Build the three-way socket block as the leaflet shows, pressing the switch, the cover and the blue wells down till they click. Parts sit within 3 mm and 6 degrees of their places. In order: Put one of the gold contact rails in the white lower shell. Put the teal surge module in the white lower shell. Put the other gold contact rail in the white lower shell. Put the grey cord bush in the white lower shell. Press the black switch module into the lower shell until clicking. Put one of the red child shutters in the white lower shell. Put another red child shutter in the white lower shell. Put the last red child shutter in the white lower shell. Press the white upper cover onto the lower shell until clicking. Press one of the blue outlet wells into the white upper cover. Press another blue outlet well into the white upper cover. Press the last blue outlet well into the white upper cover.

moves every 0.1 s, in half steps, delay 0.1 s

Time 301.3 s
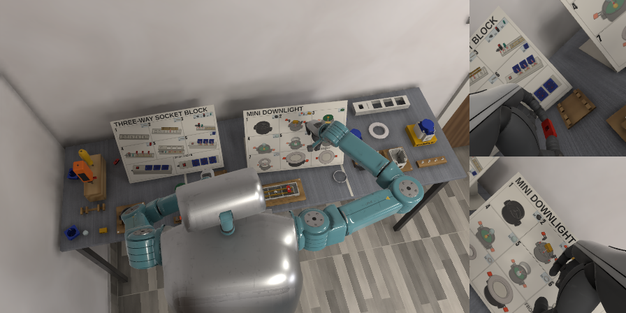C560 R560818444499600500472499596024t516520606i516574608m506543574e614771364 L463854413500600500523500403015t517474606i518433608m506455563e401824368

L616502496e604504521
L616506497501502498500e604496517
L618510496501504498500e597478525
R500500500 L614522495e588462533
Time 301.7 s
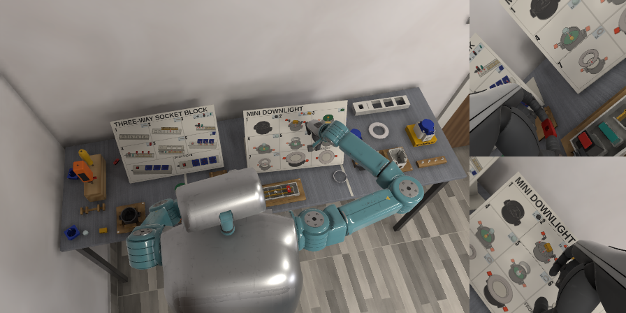C560 R560818443500600500472500596024t516520606i516574608m506543574e614771364 L488855412499600500521500402015t517474606i518433608m506455563e424825373

L603534498e581458529
L576548498501502498500e560476508
L547554497
L520538498499502498500
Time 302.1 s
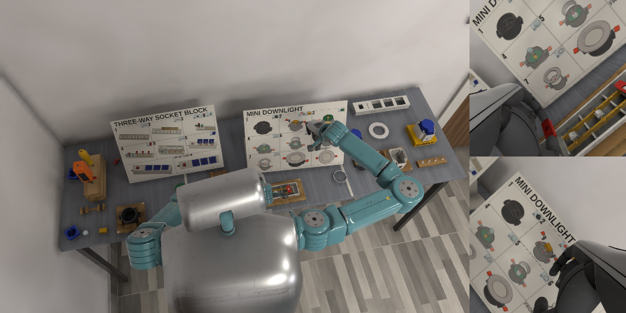C560 R560818443500600500472500596024t516520606i516574608m506543574e614771364 L510862411499600500519500402015t517474606i518433608m506455563e442818377

hold
hold
hold
L500500500
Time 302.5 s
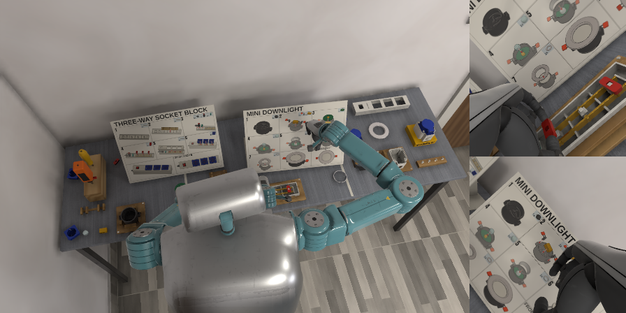C560 R560818443500600500472499596024t516520606i516574608m506543574e614771364 L512866410500600500519500402015t517474606i518433608m506455563e444819376

hold
hold
R500502500
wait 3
L498504501506500502500
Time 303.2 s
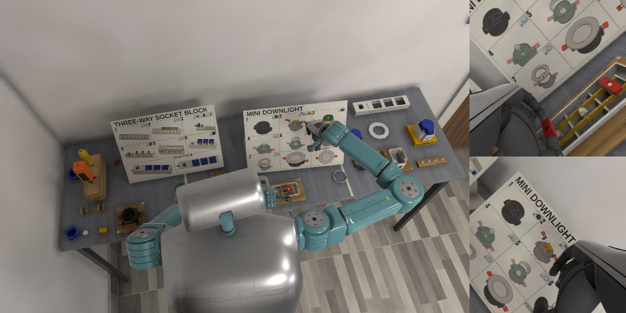C560 R560819443500600500472499596024t516520606i516574608m506543574e614771364 L512866410500600500519500402015t517474606i518433608m506455563e444819376

L493508502508500500500
L496510501506500500500
L498512501
L500514500
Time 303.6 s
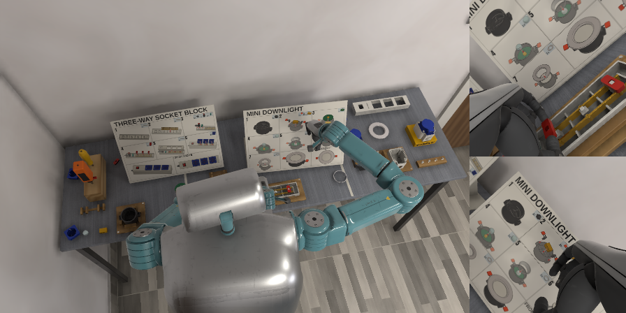C560 R560819443500600500472499596024t516520606i516574608m506543574e614771364 L512867411500600503519503402015t517474606i518433608m506455563e443820375

L500514500
L500510500
L500506500
hold
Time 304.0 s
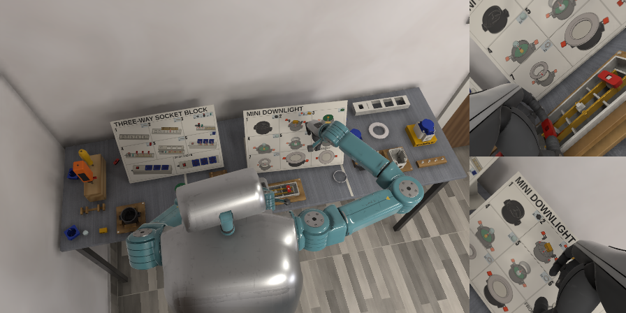C560 R560819443500600500472499596024t516520606i516574608m506543574e614771364 L512870411500600504519504402015t517474606i518433608m506455563e443820374

Lt501496498i501507497
hold
hold
Rt500500501i500501502m500500501
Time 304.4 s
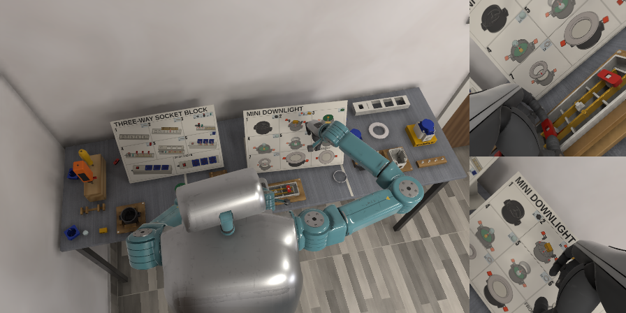C560 R560819443500600500472499596024t516520606i516574608m506543574e614771364 L512871411500600504519504402015t517474606i518433608m506455563e443820374

Rt501495508i500508510m500501512
Rt503485516i501519516m499511532
Rt501475515i503525513m498540546
Rt499475508i505519506m498559537
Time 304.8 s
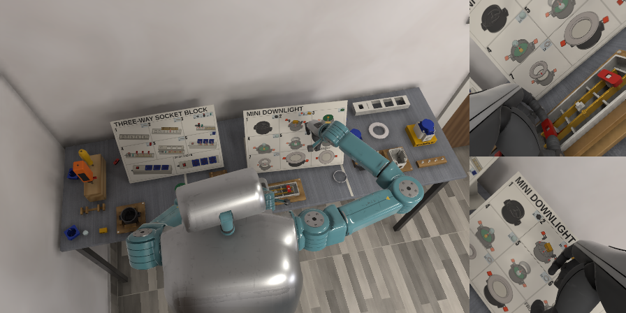C560 R560819443500600500472499596035t518514615i516584619m506544589e614771364 L512871411500600504519504402015t517474606i518433608m506455563e443820374

Ri502508501m499544517
Rt498493499i502505499m500525502
Rt498497499m500511499
Rm500507500
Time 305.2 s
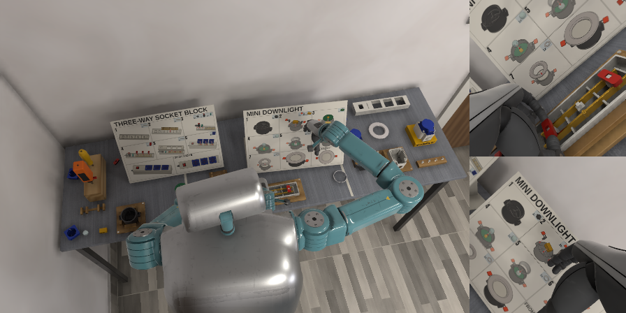C560 R560819443500600500472499596096t517490623i520603625m504599625e614771364 L512871411500600504519504402015t517474606i518433608m506455563e443820374

hold
hold
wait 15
R502496501t500502501i500498501 Lt499496498
R502476501t500511502i500489502m500494500 Lt499498500i500503499
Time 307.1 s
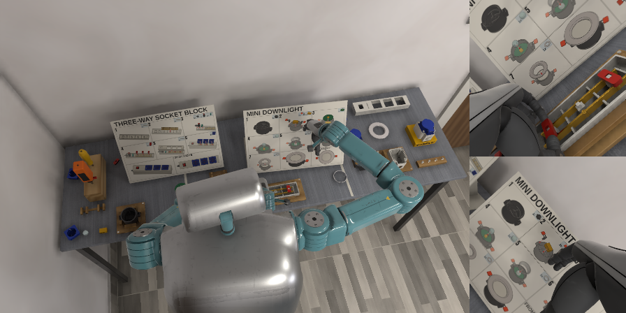C560 R560819443500600500472499596096t515488623i521606624m504606625e614771364 L512871411500600504519504402015t518474606i518433608m506455563e443820374

R500452500i500485501m500488500 Lt500501500i500500501
R500442500t500512501i500488500m500488500 Li500499500
R500446500t500503500i500498500m500490500 Lt500502500i500498500
R500466500t500502500i500499500m500495500 Lt500502500i500498499
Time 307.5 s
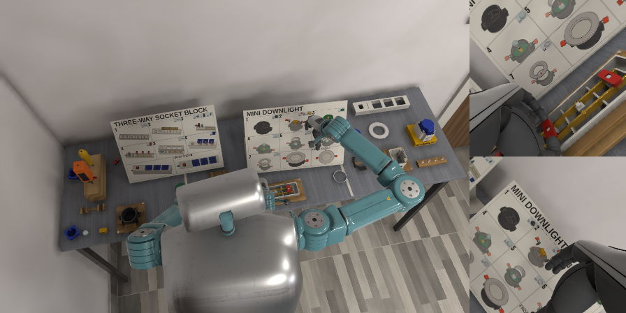C560 R560810443500600501472499596079t515499625i521591625m504596625e614770364 L512871411500600504519504402016t517475607i518432609m506455563e443820374

Rt500499500i500498500m500501500 Lt500504500i500497499
Rt500504500i500495500m500501500 Lt499505500i499494500m500501505
Rt500503500i501500500m500499500 Li499495500m500500506
Rt500502500i500499500m500497500 Lm500500506
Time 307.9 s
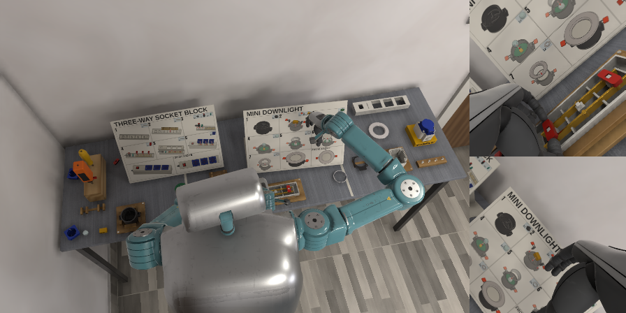C560 R560806443499600500472499596075t515501625i521589626m504593625e614769365 L512871411500600504519504402022t517479607i517428608m506456564e443820374

Ri500502500m500498500 Lm500500506
Rt500501500i500499500 Lm500501505
Rt500506500i500496500m500499500
Rt500499500i500501500 Lm500500502
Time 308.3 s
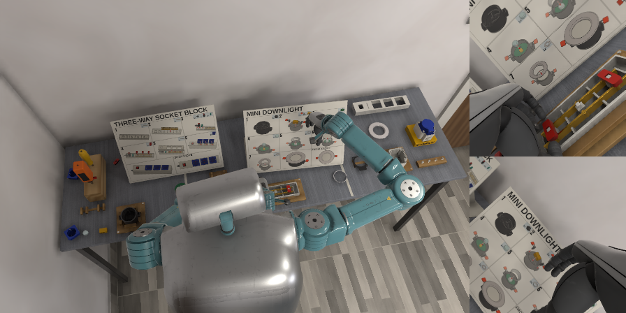C560 R560806443500600500472499596071t515503625i521589626m504590625e614769365 L512871411500600504519504402025t516481607i517425608m506456572e443820374

Rt500498500m500501500 L500494500
Rm500501500 L500462500
L491428502
L455426511e457480533
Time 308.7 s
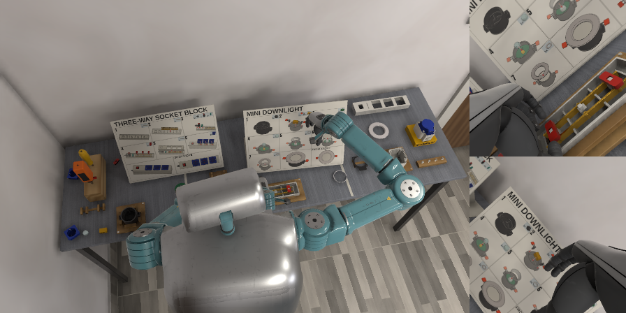C560 R560806443499600500472500596072t515504625i521590626m504591625e614769365 L512867411500600504519504402025t516481607i517425608m506456574e443820375

L414440522e415470545
L390454525e394470539
L384462525e389478523
L381468527e389482508
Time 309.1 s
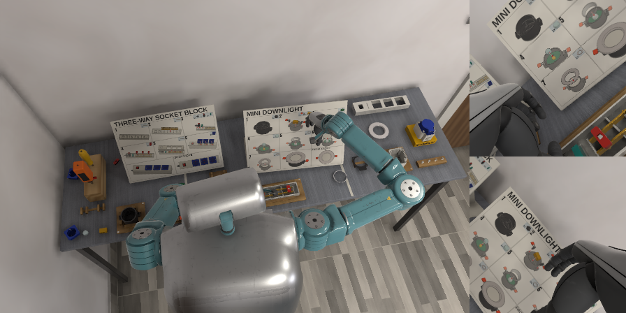C560 R560806443499600500472499596072t515503625i521590626m504591625e614769365 L496854415500600504518504402025t516481607i517425608m506456574e428814383

L383468527e390480498
L383468527e393474488
L382468529e395470481
L384466532e399464476
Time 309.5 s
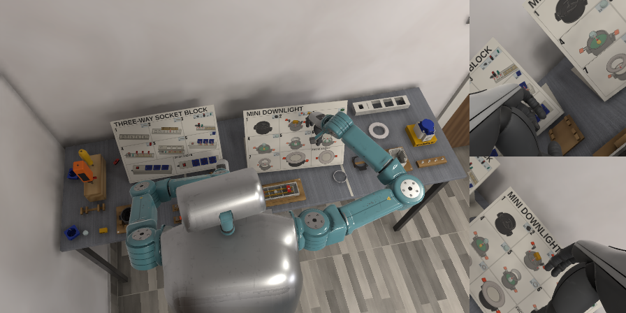C560 R560806443499600500472499596072t515503625i521590626m504591625e614769365 L471846421500600504519504402025t516481607i517425608m506456574e403810383

L386466530e405460469
L388464533e410458464
L388460533e418456460
L388460533499502504500e428464455
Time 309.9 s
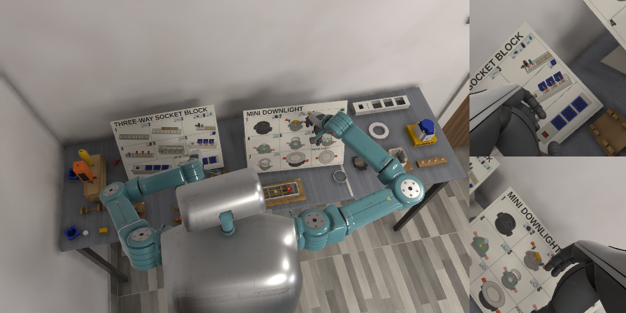C560 R560806443499600500472499596072t515503625i521590626m504591625e614769365 L446839428500600504518504402025t516481607i517425608m506456574e382802377

L390458533500504506500
L392458532502508507500
L392454532502510509500
L391452530501510511500
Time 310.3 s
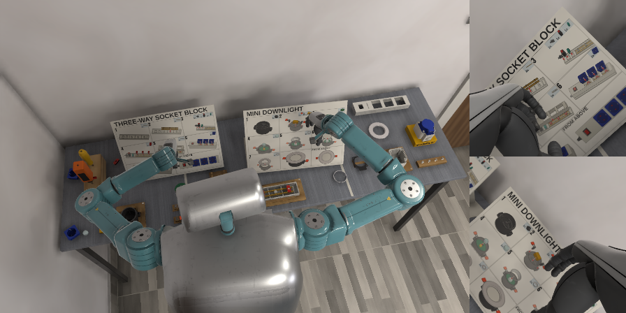C560 R560806443499600500472499596072t515503625i521590626m504591625e614769365 L422830435497600504515505401025t516481607i517425608m506456574e367793367

L391450528501510511500
L392448526501512511500
L392448526501512511500e473456467
L392446524501510511500
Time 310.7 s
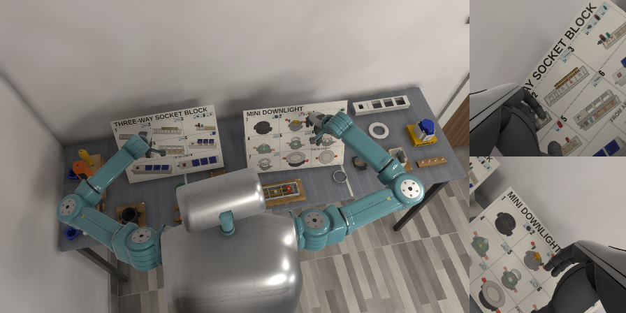C560 R560806443499600500472499596072t515503625i521590626m504591625e614769365 L398819442490599506506506400025t516481607i517425608m506456574e359784359

L393446522501510511500
L393450522500512513500
L391458523500512513500
L386480524501510511500
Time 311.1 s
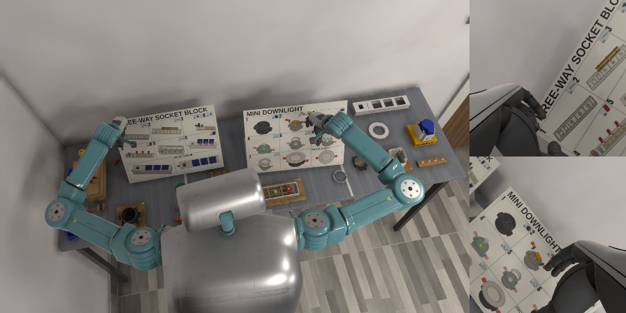C560 R560806443499600500472499596072t515503625i521590626m504591625e614769365 L375807447482598507497507400025t516481607i517425608m506456574e355777354

L389510523501510511500
L411554517498512512500
L438590512498512512500
L464612508500510513500
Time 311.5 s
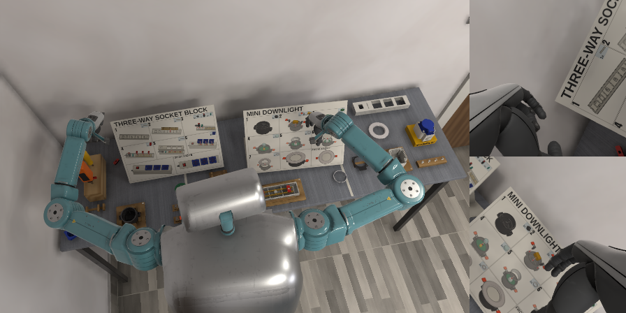C560 R560806443499600500472499596072t515503625i521590626m504591625e614769365 L352809452476597509489506401025t516481607i517425608m506456574e355777354

L484622504500510513500
L496626499498510512500e508534500
L502624499498510512500
L502624499498510512500
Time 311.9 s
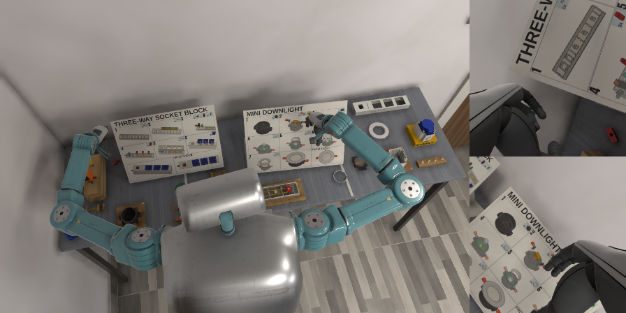C560 R560806443499600500472499596072t515503625i521590626m504591625e614769365 L346835454468594510480504402025t516481607i517425608m506456574e357785354

L502622499498510512500
L502604501499510510500
L502580501498508508500
L500546500
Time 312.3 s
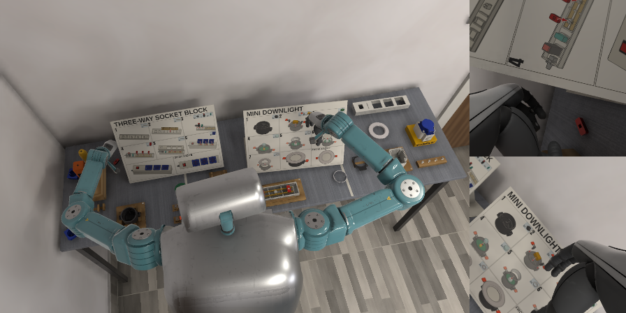C560 R560806443500600500472500596072t515503625i521590626m504591625e614769365 L347860454461591512473501404025t516481607i517425608m506456574e361794357

hold
hold
hold
hold
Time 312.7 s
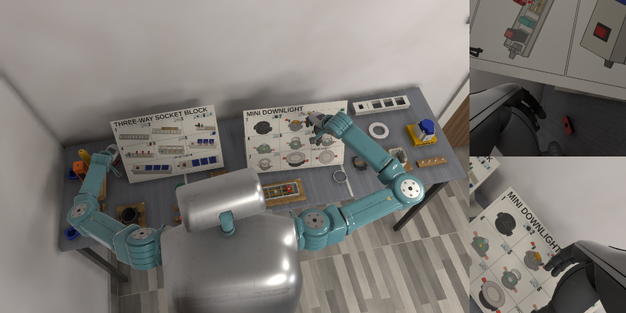C560 R560806443500600500472499596072t515503625i521590626m504591625e614769365 L347866454460591512471500404025t516481607i517425608m506456574e363797358

L506518506t500501500
L511536512
L507544512
L497540510502500501500
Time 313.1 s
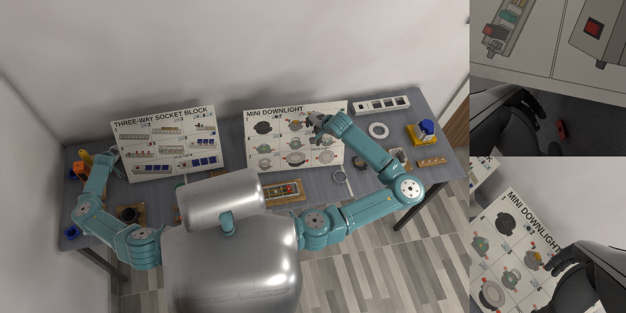C560 R560806443500600500472499596072t515503625i521590626m504591625e614769365 L348871455460591512471500404026t516482607i517425608m506456574e365799360

L492532506
L491524503
L495512503
hold
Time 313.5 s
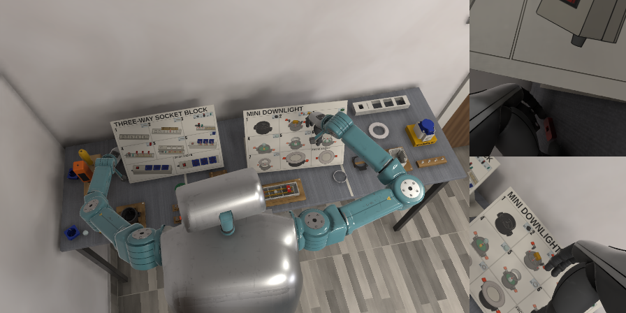C560 R560806443500600500472499596072t515503625i521590626m504591625e614769365 L346877457460591513471500404026t516482607i517426608m506456574e370802364

Li500499500
hold
L500502500t500497500i500502500
Lt500495500i500505501
hold
Lt501497500i501505500
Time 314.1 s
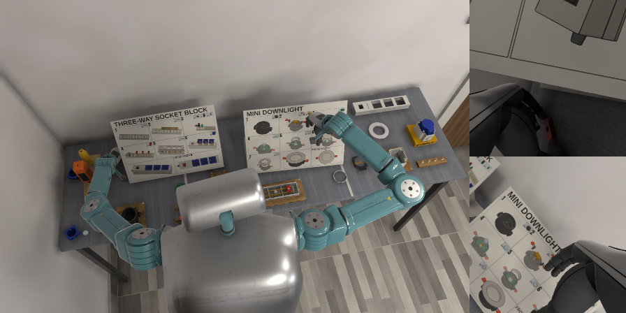C560 R560806443499600500472499596072t515503625i521590626m504591625e614769365 L346877457460591513471501404021t516479607i517428608m506456574e371802365

Li501505500
Li501505500
Lt500497500i500505500
Lt500500499i500501499
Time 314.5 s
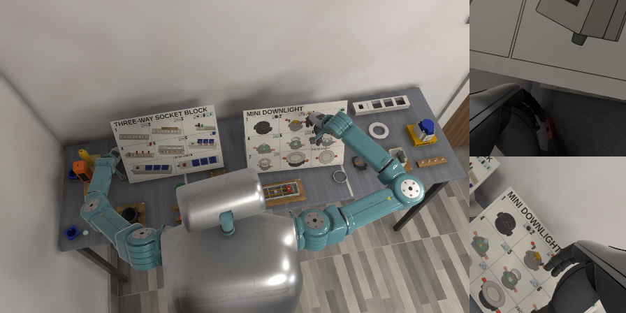C560 R560806443499600500472499596072t515503625i521590626m504591625e614769365 L346877457460591513471501404017t517477607i517433608m506456574e371802365

Lt500498499i500502499m500500498
Lt500495498i501504498m500500497
Lt500497499i500503499m500500497
Lm500500497
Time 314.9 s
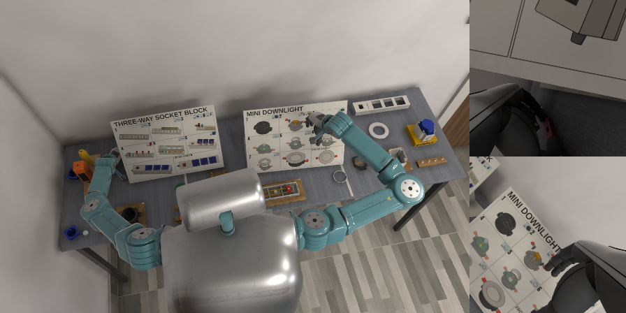C560 R560806443499600500472499596072t515503625i521590626m504591625e614769365 L346877457460591513471501404015t517475606i517433607m506456572e371802365

Lt500498499i501504498m500500497
Li501505498m500500497
L500502500m500500497
L500494500t500496499i501507498m500500497
L500464500m500500497
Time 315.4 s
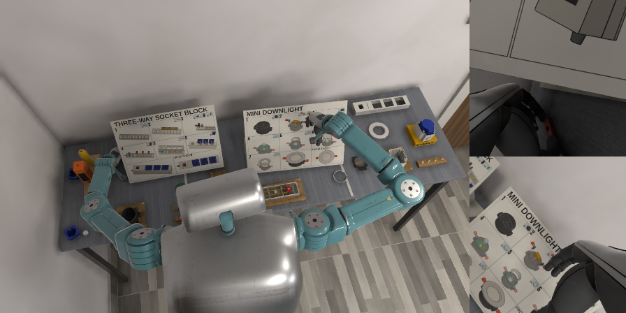C560 R560806443499600500472499596072t515503625i521590626m504591625e614769365 L346877456460591512471500404015t517474606i517433607m506456567e371802365

L498428499t500497499i501506498m500500497
L499400498499498498500t500499500i501504499
L499384496500498494500t499500500m500499500
L495378488500494487500t499499499
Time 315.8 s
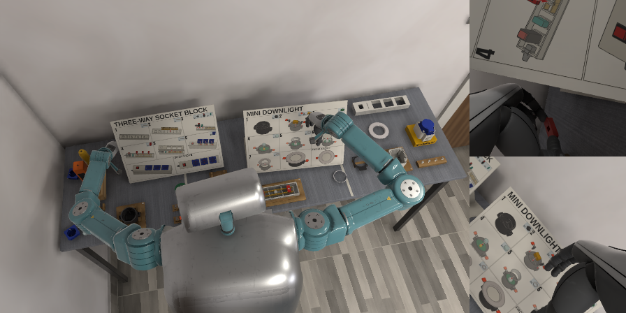C560 R560806443499600500472499596072t515503625i521590626m504591625e614769365 L346861456460591512472500404015t518474607i517433608m506456564e364797360

L493388475497492482500t499498499m500500501
L497430443498490480500i500505498
L505472414498490479500t500497499m500500499
L529472413496490478500t500496498i501506497
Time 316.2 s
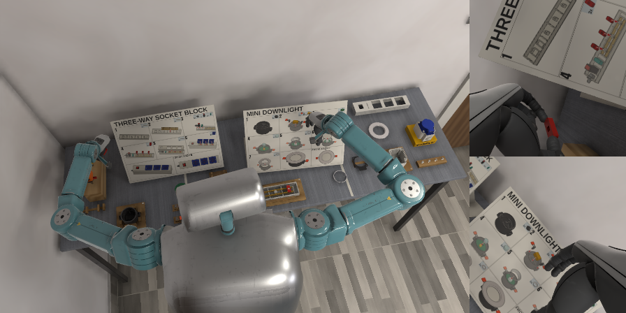C560 R560806443499600500472500596072t515503625i521590626m504591625e614769365 L346842447471595509478502402015t517475607i517433608m506456565e356787351

L558452426496490480500i501507497m500499498
L580456430496490480500
L587474432496490480500i501506498
L587508432496490480500
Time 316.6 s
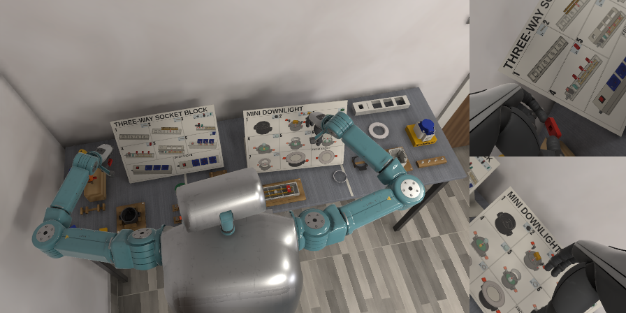C560 R560806443499600500472500596072t515503625i521590626m504591625e614769365 L359833430485599505486502401015t517474607i517434607m506455563e350778335

L583536433496490480500
L571550444495490482500
L553546457494492486500
L530530476497496491500
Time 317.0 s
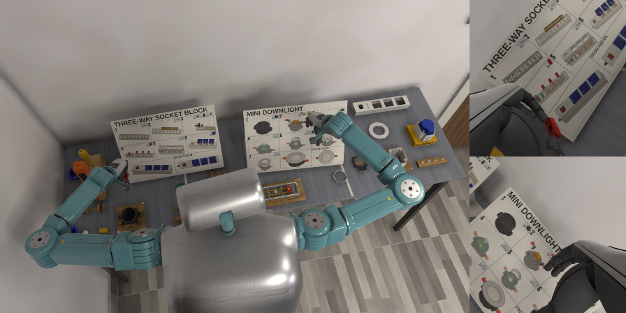C560 R560806443499600500472499596072t515503625i521590626m504591625e614769365 L376840417497600501494500400015t517474607i517434608m506455563e348774327

Li501505498
Lt500499499i501504499
Lt499500499i500503499m500501501
Lm500501502
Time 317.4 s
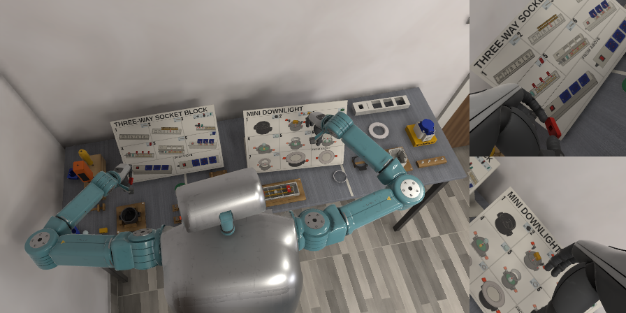C560 R560806443500600500472499596072t515503625i521590626m504591625e614769365 L378843414500600500495500400015t517474607i518434608m506455563e348774326

Lm500501503
B500498501
B499493502
B499486504
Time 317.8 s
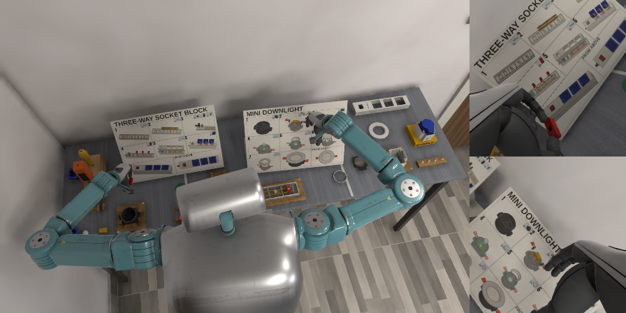C560 R560806444500600500472500596072t515503625i521590626m504591625e614769365 L378843414500600500495500400015t517475606i517434608m506456566e349774326

B499477506
B498470509
B497463511
B497457512
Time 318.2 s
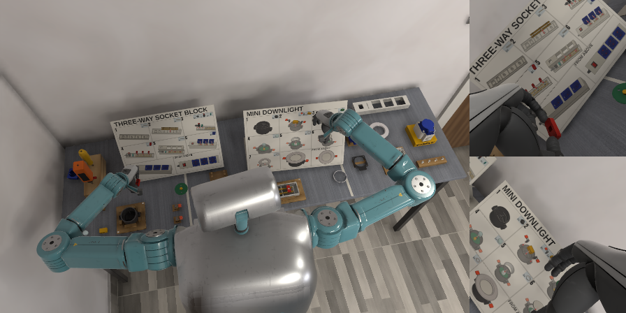C560 R568806446500600500470500595072t515503625i521590626m504591625e622769368 L387843412500600500497500400015t517475606i517434608m506456566e358774324

B497451514
B497446516
B497441517
B496438518
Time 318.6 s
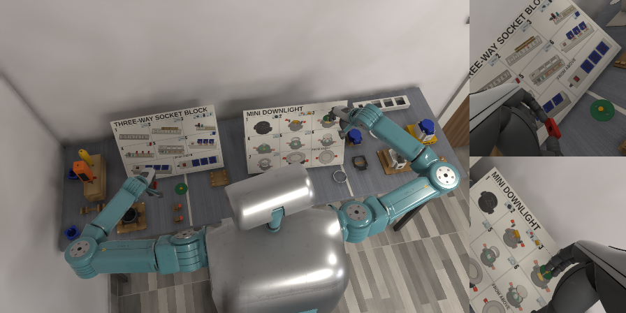C560 R585806451500600500465500594072t515503625i521590626m504591625e641769375 L406843409500600500502500400015t517475606i517434608m506456566e379774320

B496435519
B496433519
L500500500 B496432520
B496431520
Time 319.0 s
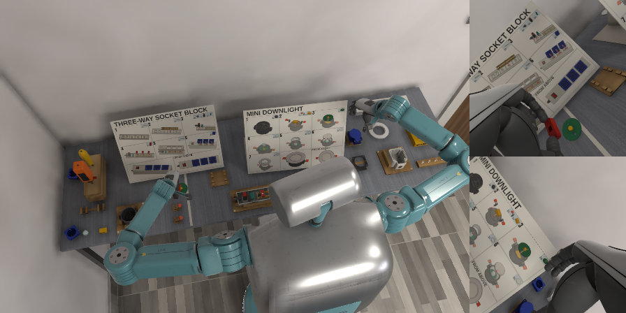C560 R607806458500600500460500592072t515503625i521590626m504591625e667769385 L430843406500600500508500400015t517475606i517434608m506456566e408774315

B496431520
B496433519
B497435519
R498500499 B497438518
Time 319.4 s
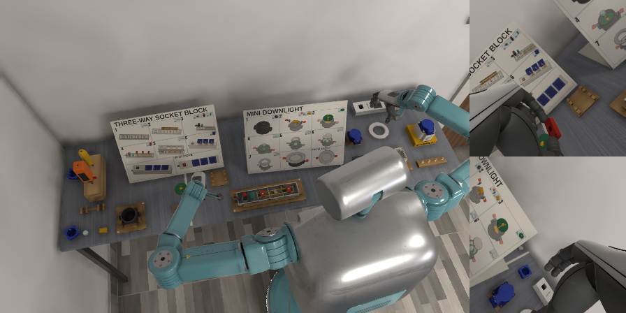C560 R628806467499600500454500589072t515503625i521590626m504591625e693769398 L456843404500600500514500401015t517475606i517434608m506456566e439774312

B496442517
B496446516
B497451514
B498458512
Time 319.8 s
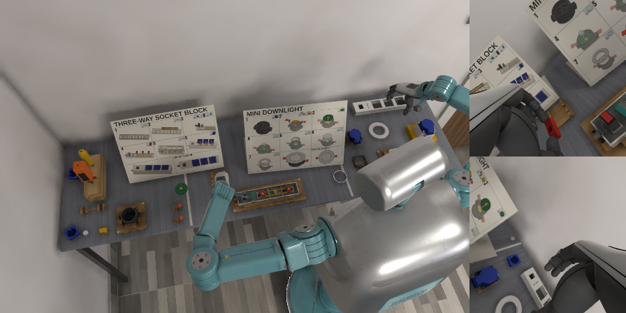C560 R644806474499600500450499587072t515503625i521590626m504591625e715769411 L474843404500600500518500402015t517475606i517434608m506456566e466774311

B498464510
B498470509
B498478507
B499485504
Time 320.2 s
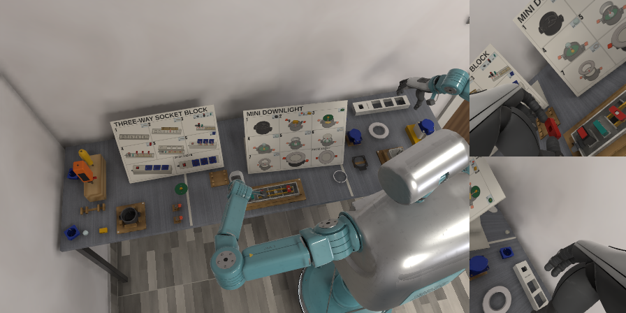C560 R656806481499600500447499585072t515503625i521590626m504591625e728769420 L489843404500600500522500402015t517475606i517434608m506456566e483774311

B499493502
hold
hold
hold
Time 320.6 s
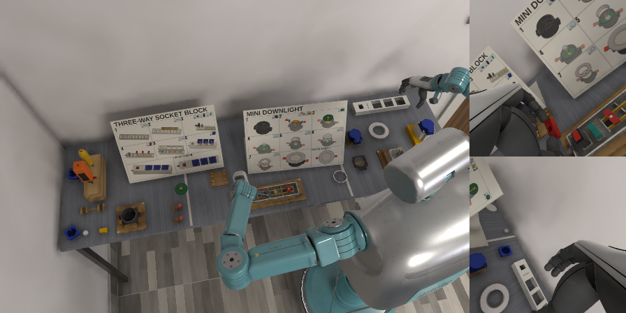C560 R658806482499600500446499584072t515503625i521590626m504591625e731769422 L491843404500600500523500403015t517475606i517434608m506456566e487774311

hold
hold
hold
R499504502 L504502500499500502500
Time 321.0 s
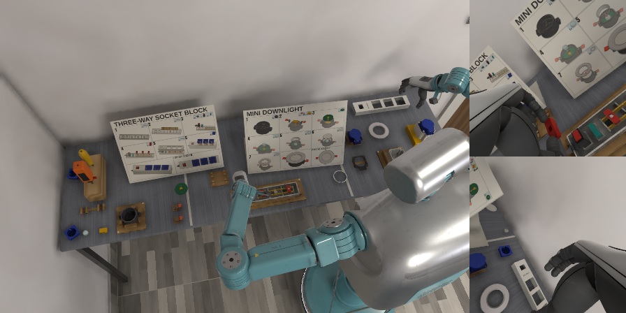C560 R658806482499600500446499584072t515503625i521590626m504591625e731769422 L491843404500600500523500403015t517475606i517434608m506456566e487774311

R499524521500506500500 L533512507495496508500t501499500m500500501
R498546539500512500500 L566524516491490518500
R496566557500518500500 L590536527490486527500
R495578566500520500500 L602546530489484531500t500498499
